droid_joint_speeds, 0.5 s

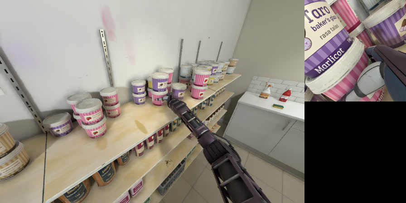R joints 63 31 -42 63 31 -26 105, 769 -199 1374, 70 69 -18, 71 -71 0, 81, tips 13 -9 104, 17 97 99, 3 96 102, -10 94 100, -24 89 85. Torso joints 935. Base. Head -11 28. Camera 141 -22 1685, 87 -17 -47, -19 -98 0

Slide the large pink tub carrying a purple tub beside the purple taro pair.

[0.00, -0.02, 0.01, 0.00, -0.02, -0.01, 0.01, 0.04, 0.000, 0.000, 0.000, 0.000, 0.004, -0.002, -0.002, -0.003, 0.001, 0.000, 0.000, 0.000, 0.000, 0.000, 0.000, 0.000, 0.000, 0.000, 0.000, 0.00, 0.00]
